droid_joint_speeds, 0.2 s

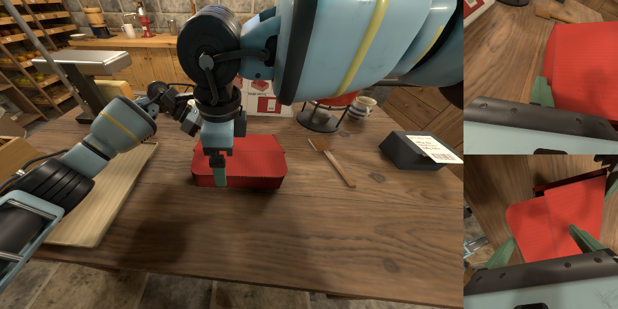R joints 148 10 -96 97 -71 86 -3, 457 19 137, 7 -1 -100, 100 -4 7, 110. L joints 103 21 -56 64 -72 78 -56, 634 41 58, -9 -80 -59, -99 4 10, 0. Torso joints 308. Base. Head 0 46. Camera 225 0 389, 69 0 -72, 0 -100 0

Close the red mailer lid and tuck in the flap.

[-0.01, -0.01, -0.03, -0.05, -0.08, -0.02, -0.05, 0.00, 0.00, 0.00, 0.00, 0.00, 0.00, 0.00, 0.00, 1.00, 0.000, 0.000, 0.000, 0.00, 0.00, 0.00]
